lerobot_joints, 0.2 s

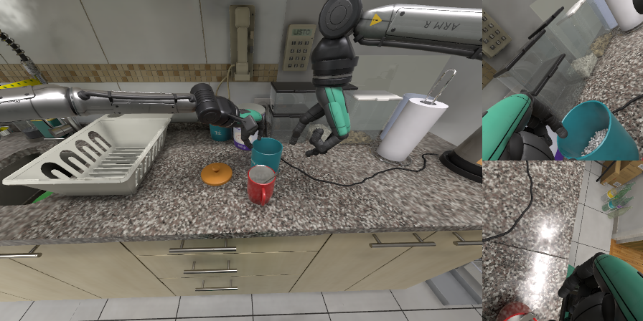R joints 130 45 -104 102 -64 104 -11, 449 -153 1101, 13 46 -88, -38 -79 -48, 18, tips 15 24 124, 15 70 125, 7 44 74, -10 40 66, -21 39 59. L joints 116 29 -109 96 76 -30 37, 580 -58 1034, 21 -20 -96, -68 67 -29, 16, tips 15 -25 124, 15 -68 126, 7 -44 74, -10 -40 66, -21 -39 60. Torso joints 245. Camera 144 -2 1309, 78 -2 -63, -3 -100 0
{"right_j1.pos": 129.8, "right_j2.pos": 44.8, "right_j3.pos": -103.5, "right_j4.pos": 101.7, "right_j5.pos": -63.5, "right_j6.pos": 104.3, "right_j7.pos": -11.3, "right_grip.pos": 18, "right_thumb_x.pos": 15.0, "right_thumb_y.pos": 24.1, "right_thumb_z.pos": 124.3, "right_index_x.pos": 15.3, "right_index_y.pos": 69.7, "right_index_z.pos": 125.4, "right_middle_x.pos": 6.6, "right_middle_y.pos": 43.9, "right_middle_z.pos": 74.2, "right_ring_x.pos": -10.1, "right_ring_y.pos": 40.0, "right_ring_z.pos": 66.3, "right_little_x.pos": -21.2, "right_little_y.pos": 39.2, "right_little_z.pos": 59.4, "left_j1.pos": 115.9, "left_j2.pos": 28.7, "left_j3.pos": -108.7, "left_j4.pos": 95.5, "left_j5.pos": 75.8, "left_j6.pos": -30.2, "left_j7.pos": 36.9, "left_grip.pos": 17, "left_thumb_x.pos": 14.8, "left_thumb_y.pos": -25.0, "left_thumb_z.pos": 124.1, "left_index_x.pos": 15.2, "left_index_y.pos": -68.0, "left_index_z.pos": 125.6, "left_middle_x.pos": 6.5, "left_middle_y.pos": -43.9, "left_middle_z.pos": 73.8, "left_ring_x.pos": -9.8, "left_ring_y.pos": -40.2, "left_ring_z.pos": 66.4, "left_little_x.pos": -21.0, "left_little_y.pos": -38.8, "left_little_z.pos": 59.6, "t1.pos": 245.3}

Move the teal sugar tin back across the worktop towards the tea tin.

{"right_j1.pos": 129.8, "right_j2.pos": 44.8, "right_j3.pos": -103.5, "right_j4.pos": 101.6, "right_j5.pos": -63.5, "right_j6.pos": 104.3, "right_j7.pos": -11.4, "right_grip.pos": 19, "right_thumb_x.pos": 15.1, "right_thumb_y.pos": 23.8, "right_thumb_z.pos": 124.3, "right_index_x.pos": 15.2, "right_index_y.pos": 69.8, "right_index_z.pos": 125.4, "right_middle_x.pos": 6.6, "right_middle_y.pos": 43.0, "right_middle_z.pos": 73.7, "right_ring_x.pos": -10.2, "right_ring_y.pos": 39.9, "right_ring_z.pos": 66.3, "right_little_x.pos": -21.0, "right_little_y.pos": 39.5, "right_little_z.pos": 59.1, "left_j1.pos": 114.8, "left_j2.pos": 28.4, "left_j3.pos": -109.4, "left_j4.pos": 95.6, "left_j5.pos": 73.2, "left_j6.pos": -29.3, "left_j7.pos": 38.8, "left_grip.pos": 17, "left_thumb_x.pos": 14.9, "left_thumb_y.pos": -24.9, "left_thumb_z.pos": 124.1, "left_index_x.pos": 15.1, "left_index_y.pos": -68.2, "left_index_z.pos": 125.6, "left_middle_x.pos": 6.5, "left_middle_y.pos": -43.8, "left_middle_z.pos": 73.4, "left_ring_x.pos": -9.8, "left_ring_y.pos": -40.3, "left_ring_z.pos": 66.3, "left_little_x.pos": -20.8, "left_little_y.pos": -38.8, "left_little_z.pos": 59.6, "t1.pos": 245.1}
